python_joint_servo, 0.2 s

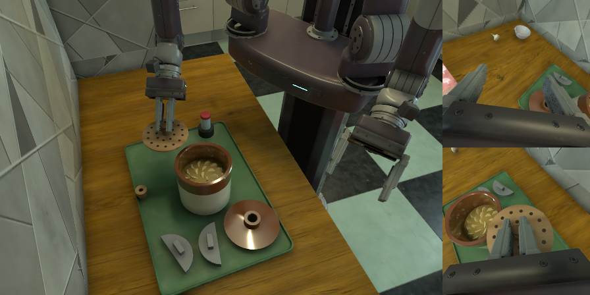R joints 11 27 26 127 131 49 -1, 445 -133 197, 60 46 -65, 62 -79 1, 15. L joints 48 -16 58 135 -42 -57 -172, 345 321 274, 86 12 -50, 18 -98 7, 94. Torso joints 782. Base. Camera 798 385 779, -50 -46 -73, -67 74 0
right.servo_j([0.187, 0.475, 0.445, 2.220, 2.295, 0.858, -0.009])
right.gripper.move(0.015)
left.servo_j([0.843, -0.281, 1.005, 2.352, -0.725, -1.000, -3.008])
left.gripper.move(0.094)
torso.move(0.782)
base.move(0.000, 0.000, 0.000)

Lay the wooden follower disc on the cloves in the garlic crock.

right.servo_j([0.001, 0.426, 0.452, 2.240, 2.425, 0.840, 0.023])
right.gripper.move(0.000)
left.servo_j([0.844, -0.280, 1.004, 2.352, -0.727, -1.000, -3.007])
